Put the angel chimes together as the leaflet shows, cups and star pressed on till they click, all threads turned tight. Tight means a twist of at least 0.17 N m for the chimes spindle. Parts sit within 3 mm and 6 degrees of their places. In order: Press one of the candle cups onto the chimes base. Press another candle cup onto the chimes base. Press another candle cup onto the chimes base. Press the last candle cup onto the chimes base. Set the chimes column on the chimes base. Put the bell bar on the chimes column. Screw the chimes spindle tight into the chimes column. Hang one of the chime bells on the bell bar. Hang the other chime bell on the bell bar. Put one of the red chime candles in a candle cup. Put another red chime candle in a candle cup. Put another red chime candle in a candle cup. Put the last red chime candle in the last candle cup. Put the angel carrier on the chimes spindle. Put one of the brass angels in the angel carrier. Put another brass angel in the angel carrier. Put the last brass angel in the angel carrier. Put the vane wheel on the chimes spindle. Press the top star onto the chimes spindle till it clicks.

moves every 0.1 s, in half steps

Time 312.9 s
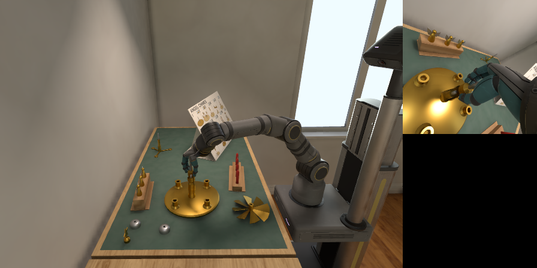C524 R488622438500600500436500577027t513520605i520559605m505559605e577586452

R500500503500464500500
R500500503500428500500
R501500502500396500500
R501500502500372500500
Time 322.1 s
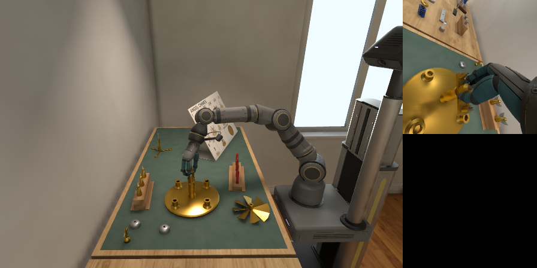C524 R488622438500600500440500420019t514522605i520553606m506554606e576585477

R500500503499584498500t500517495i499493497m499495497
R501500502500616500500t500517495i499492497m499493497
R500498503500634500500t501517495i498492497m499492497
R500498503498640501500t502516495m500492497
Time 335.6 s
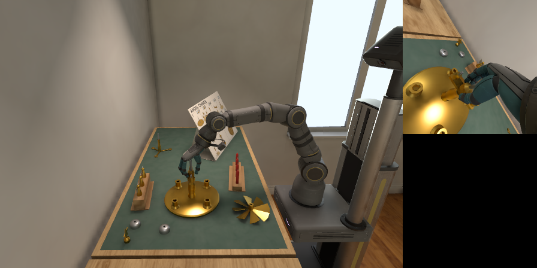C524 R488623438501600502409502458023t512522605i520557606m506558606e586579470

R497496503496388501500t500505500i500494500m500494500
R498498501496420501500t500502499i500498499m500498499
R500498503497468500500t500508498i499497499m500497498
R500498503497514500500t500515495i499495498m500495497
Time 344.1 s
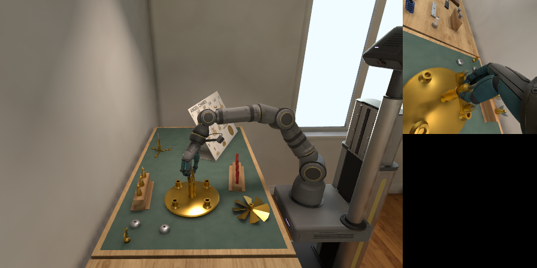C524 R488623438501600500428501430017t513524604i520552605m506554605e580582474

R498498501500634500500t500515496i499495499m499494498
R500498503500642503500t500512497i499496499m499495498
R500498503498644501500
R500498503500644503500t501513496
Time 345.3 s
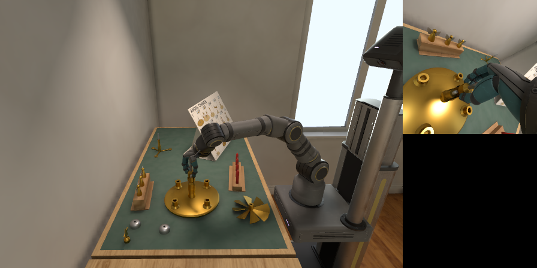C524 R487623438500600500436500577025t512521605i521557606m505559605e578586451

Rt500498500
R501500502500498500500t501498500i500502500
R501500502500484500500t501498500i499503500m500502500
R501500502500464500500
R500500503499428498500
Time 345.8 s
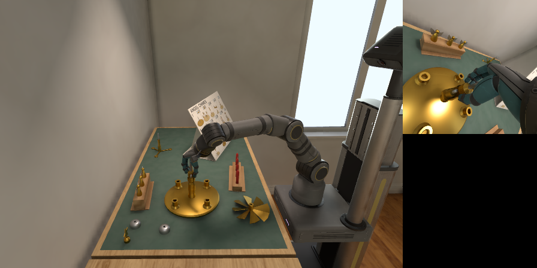C524 R488623438500600500430500572029t513519605i520561606m505561605e579584453

R498500501499396498500
R501500502498372501500
R501498502498362501500
R501498502500358503500
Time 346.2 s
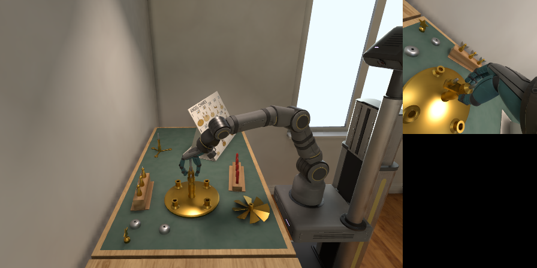C524 R488623438501600500401501516030t513518605i520561606m505561605e588578462

R498498501500356503500t500504500i500496500m500497500e485506570
R497498503497358503500t500507500i500494500m500495500
R497496503497364503500i500494500m500495500
R497496503496388501500t500505500i500494500m500494500
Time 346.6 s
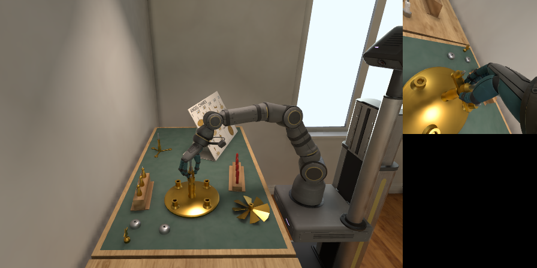C524 R488623438501600501419501441021t513523605i520556606m505557606e583580472

R498496504496420501500t500500499i500494500m500494500
R500498503497468500500m500499499
R500500503500514500500t499509498i500497499m500498499
R501500502500564500500t500516496i499495497m500496497
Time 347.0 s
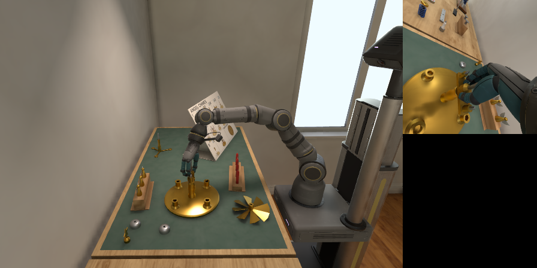C524 R487623438500600500440500420019t514522605i520553606m505554605e577585476

R501500502500600500500t500517495i499493497m500494497
R498500501500626500500t501513496i499495498m500495498
R498498501500638500500i499494498m500494498
R498498501498644501500t502514496i499493498m500493498
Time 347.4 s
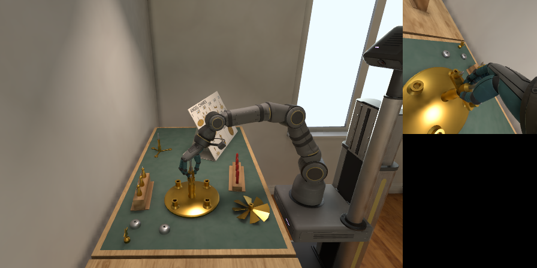C524 R488623438501600501405501470017t512525604i520553605m505555605e587578468

R498498501498644501500t502515496i498492498m500492498
R498498501500644503500t503517495m499491497
R500498503501636502500t502513496i499494498m499493497
R500498503503614503500t500504499i500498499m500498499
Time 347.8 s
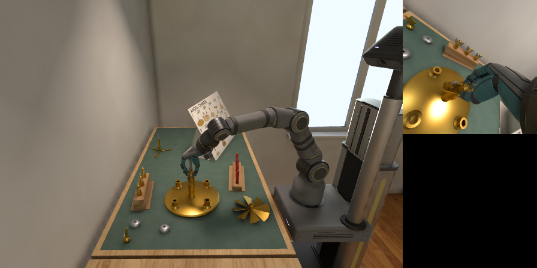C524 R488623438501600500412501547017t513525604i520553605m505555605e584580457

R500498503501580502500t499499500i501500500m501501500
R500498503501532502500t499499500i500501500m501502500
R501498502500486500500t500499500i500502500m500502500
R501500502500436500500t500498500i500503500m500503500
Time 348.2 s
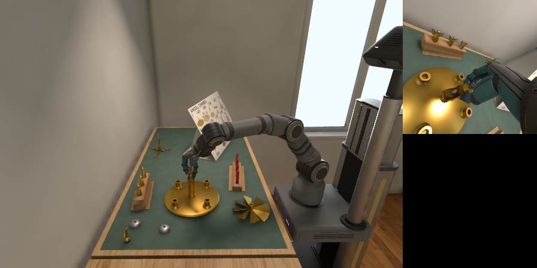C524 R487623438500600500430500571021t512522605i521555605m506557605e579584453

R501500502498398501500t500496500i500506500m500504500
R501500502498372501500t501495500
R501498502498362501500t501497500i499503500
R500498500498356501500
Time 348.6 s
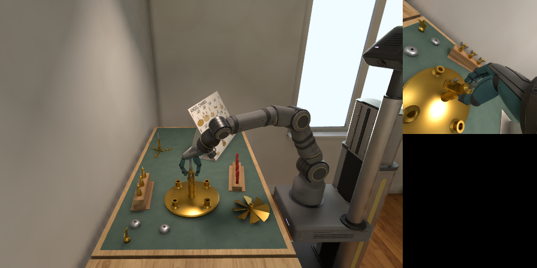C524 R488623438501600500401501517030t513518605i521560605m506561605e588577462

R498498501498356501500t500505500i499496500m499497500
R497498503498358501500t500506500i500495500m499495500e455528571
R497498503497364503500t500506500i500495500m500495500
R497496503497388503500t500505500i500494500m500495500
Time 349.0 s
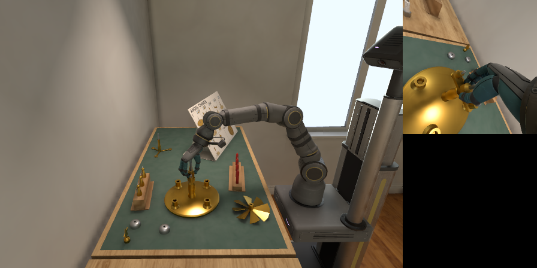C524 R488623438501600502419502442021t513523605i520556606m505557605e583580472

R500496503496418501500t500499500i500494500m500495500
R498496501496466501500t500504499i500498499m500498499
R500498503497512500500t500511497i499497498m500497498
R501498502500564500500t500514496i499496498m500496498
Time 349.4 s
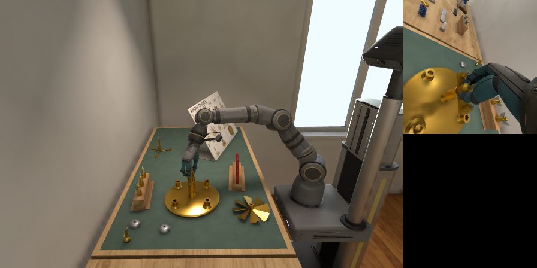C524 R487623438500600500440500420018t514523605i520554605m505554605e577585476

R500498500500602500500
R500498500500628500500i499495499m500495498
R498498501498638501500
R498498501498642501500m500494498
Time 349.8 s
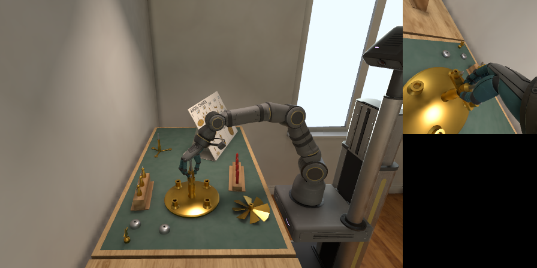C524 R488623438501600500405501470017t512525604i520554605m506555605e587578468

R498498501500644503500t502514496i499493498m499492497
R498498501500644503500t502515495
R500498503501638502500t502512497i499494499m499493498
R500496503501614502500t501504499i500498499m500498499
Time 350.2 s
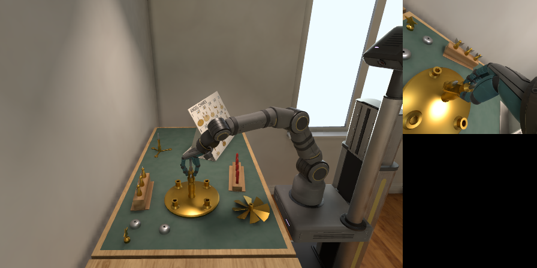C524 R487623438501600499412501547017t512525604i520553605m505555605e585580457

R500498503501584502500t500499500i500501500m501501500
R501498502501548502500t500499500i500502500m501502500
Rt500499500i499503500m500502500
Rt500498500i500503500m500502500
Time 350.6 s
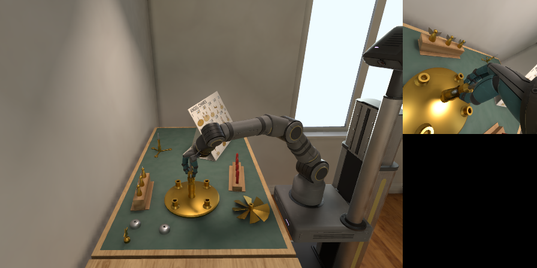C524 R487623438500600500436500576022t512522605i520556605m506557605e578585452

Ri500502500m500502500
hold
Ri500501500
R498500501500492500500t501498500i500503500m500501500
R498500501500476500500
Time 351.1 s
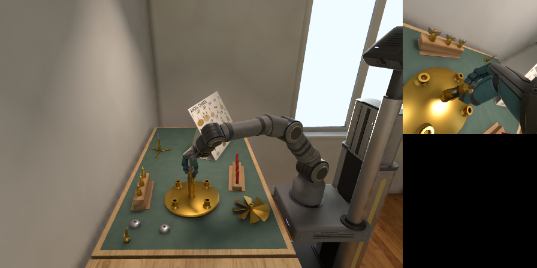C524 R487623438500600500434500576027t512520605i520559605m506559606e578585451

R500500503500446500500
R500498503500412500500t500499500
R501498502500384500500
R501498502500366500500
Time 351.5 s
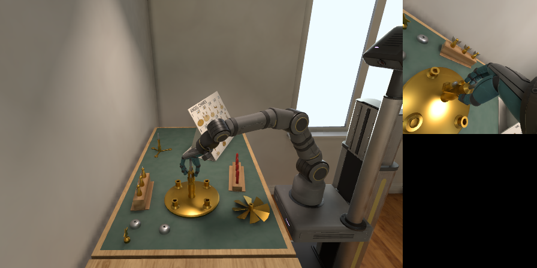C524 R488623438501600500407501536028t513519605i520560605m506560606e585580458

R501498502498358501500t500503500i499498500m500498500
R500498503498356501500t501510498i499495499m499495498
R497498503498356501500t500504499i500498499m500497499
R497498503497358503500t500498500i501500500m500501500e442536571
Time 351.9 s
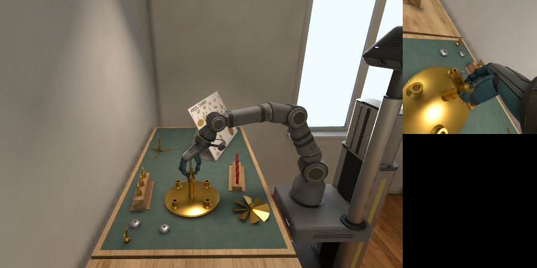C524 R488623438501600502409502458021t514523604i520557605m505557605e587578467

R497496503497374503500t499497501i500497501m500501501
R498496504496402501500t499498501i500497501
R498496504496436501500i500495500
R500498503497466500500i500494500
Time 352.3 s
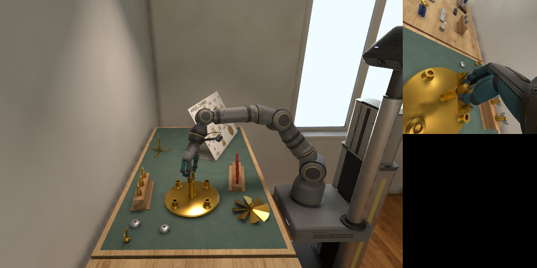C524 R487623438500600500444500417023t513520605i520554606m505558605e577585475

Ri500494500
Rt500507499i499497499m500497499
Rt501515496i498494497m500493498
Rt502521493i498490496m500490497
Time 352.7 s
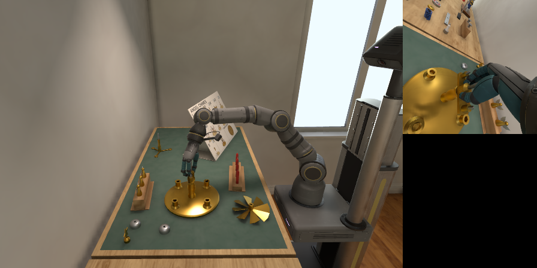C524 R488623438500600500447500415018t513524604i520553606m505554605e575586476

R498500501500502500500t501513496i499492497m500495498
R498498501500516500500
R498498501500536500500t500513496i499491497
R500498500500572500500t501515495
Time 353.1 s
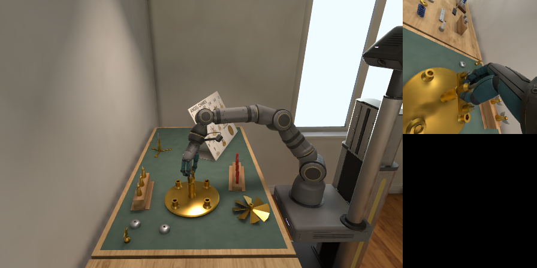C524 R488623438500600500438500422017t512524604i521552605m506554604e577585476

R500500500500604500500
R500500500500628500500t502513496i498493497
R498500501500638500500i498493498
R500498503498642501500t504514496m499494498
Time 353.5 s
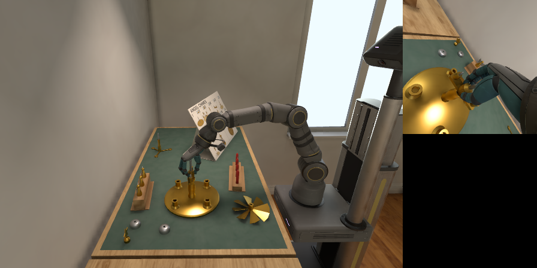C524 R488623438501600500402501479017t510524604i521552605m506555604e587578467

R498498504500644503500t505516495i498492497m499492497
R498498504501644502500t506518495i498490497m499491497
R498498504501638502500t506518494i498490496m500490496
R498498504501614502500t507518494
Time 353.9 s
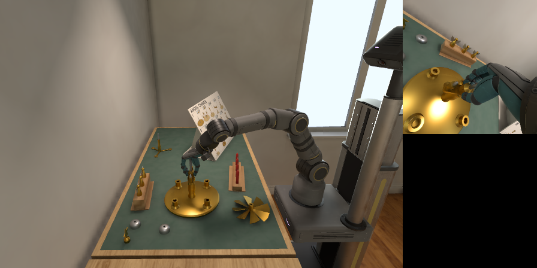C524 R487623438501600500416501555015t508526604i522551605m505555604e584580457

R501498504501584502500
R501498504501550502500t511518494
hold
Rt513518494m499490496
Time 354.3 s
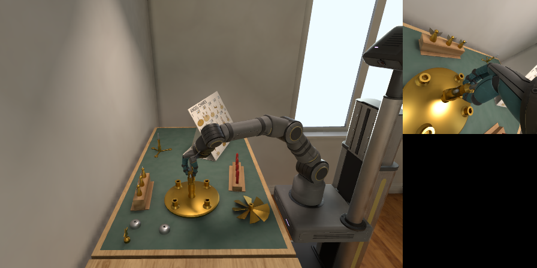C524 R487623438500600500435500576014t507526603i522550604m506555604e578585451

hold
R501498502500500500500t514519493
hold
Rt515519493
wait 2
Rt513515495i497493497m499491496
R501496504t505506499i499497499m500497499
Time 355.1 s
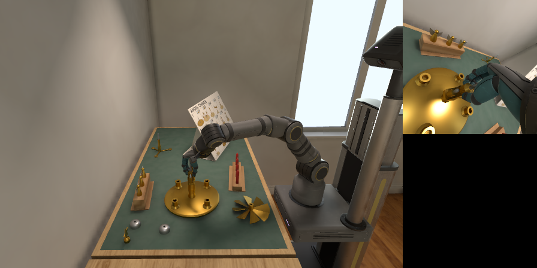C524 R487623438500600500435500576015t508526604i522551604m505556605e578585451

Rt499500500i500501500m501500500
Rt499499500i500501500m500501500
Rt500499500i500502500m500502500
Rt501498500i500502500m500502500
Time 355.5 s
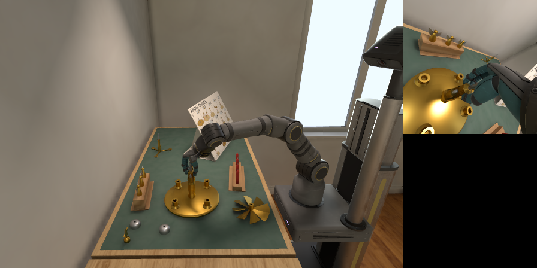C524 R487623438500600500435499576019t507523604i522553605m505557605e578585451

Rt501495500i500505500m500505500
R500500500t503492500i499509500m500506500
Rt504494500i498507500m500503500
hold
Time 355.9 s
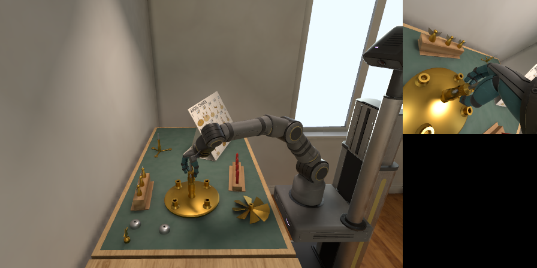C524 R487623438500600501435499576033t510517604i522561605m505563605e578586451

R500500500t502499500
hold
R500500500t501500500
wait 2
R500486500
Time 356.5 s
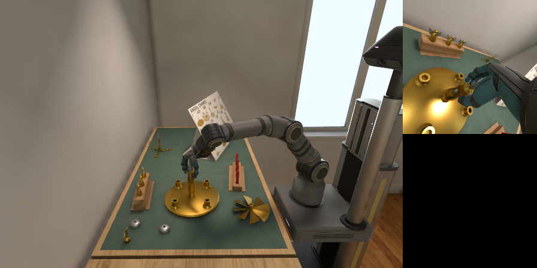C524 R487623438500600500435500576034t512516604i521562605m505562605e578586451

R500470500
R500450500
R500436503
R500428503
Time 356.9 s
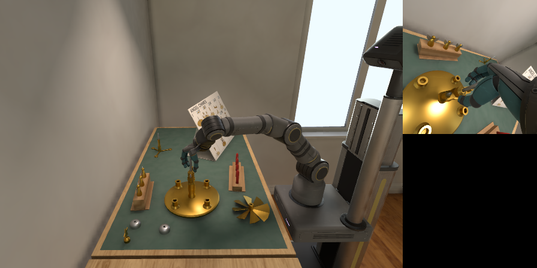C524 R487615438500600500435500576034t512516604i521562605m505562605e577587450

R500426503
R498430501
R500440503
R501462502
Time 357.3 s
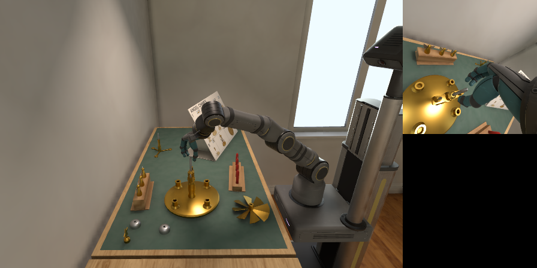C524 R487604438500600500435500576034t512516604i521562605m505562605e571593447

hold
hold
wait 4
R500498503
hold
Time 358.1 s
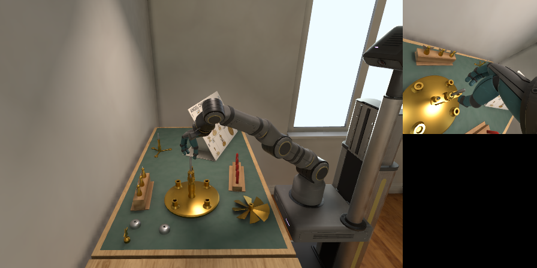C524 R488603438500600500435499576034t512516604i521562605m505562605e568598446

R498498504
hold
R500498503
hold
hold
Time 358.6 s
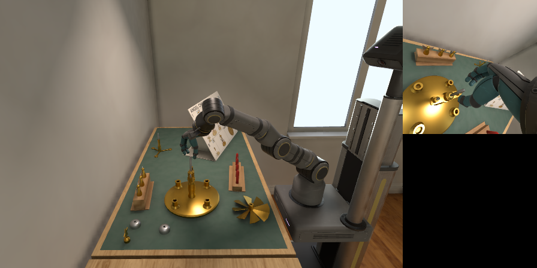C524 R487603438500600500435499576034t512516604i521562605m505562605e567598445

hold
R500494503e503490503
R500484503e503482503
R500472503e501468502
R500458500e500458500
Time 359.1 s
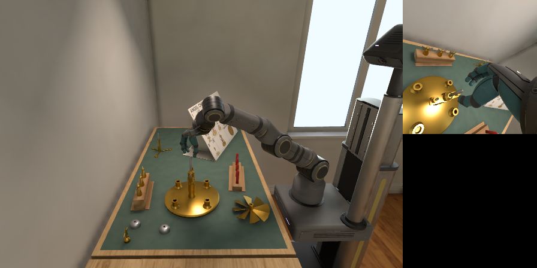C524 R487601438500600500435500576034t512516604i521562605m505562605e568596446

R500446500e499452498
R500436500e497448497
R498426501e497446497
R498430501e499444498
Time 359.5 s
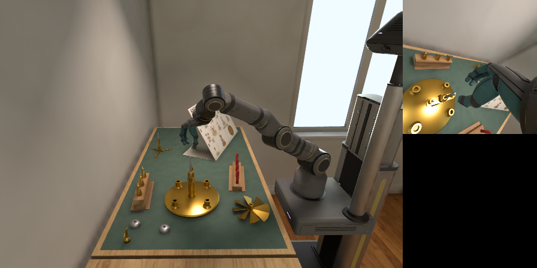C524 R488591438499600500435499576034t512516604i521562605m505562605e567588445

R498432501e500442500
R498438501e500440500
R498436501e501440502
R498436501e501440502
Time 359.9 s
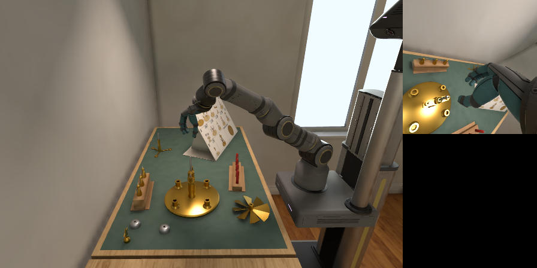C524 R488581438499600500435499576034t512516604i521562605m505562605e567578445

R497436503e500440500
R497438503e500440500
R497438503e500440500
R497436500e500440500
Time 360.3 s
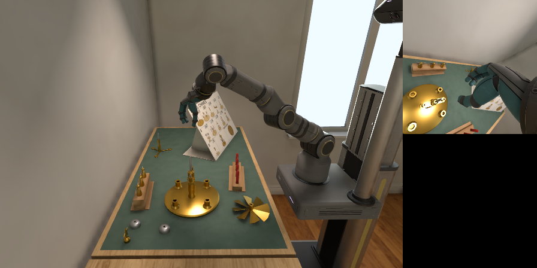C524 R488570438499600500435499576034t512516604i521562605m505562605e567568445

R497438500e500440500
R497438500e500440500
R498438501e501440502
R498436501e501440502
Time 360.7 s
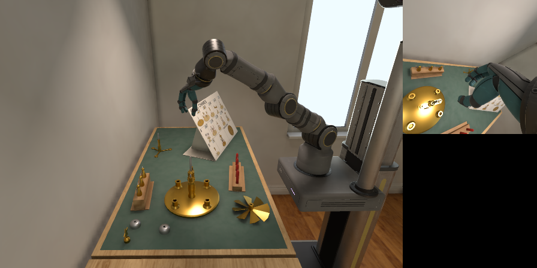C524 R488561438499600500435499576034t512516604i521562605m505562605e567558445

R498436501e501440502
R498438501e500440500
R498444501e501440502
R498456501e505438503
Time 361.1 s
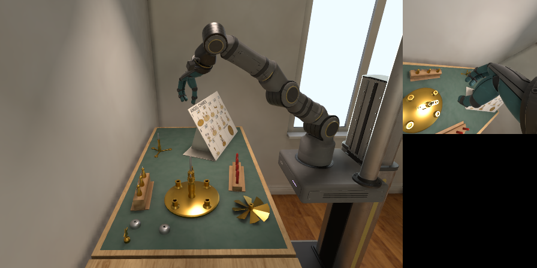C524 R488551438499600500435499576034t512516604i521562605m505562605e567548445

R498468501e505452503
Re504472502
hold
R500496503
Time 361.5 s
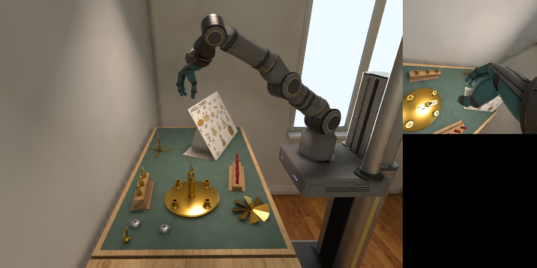C524 R487547438500600501435500576034t512516604i521562605m505562605e568542446

hold
hold
hold
hold
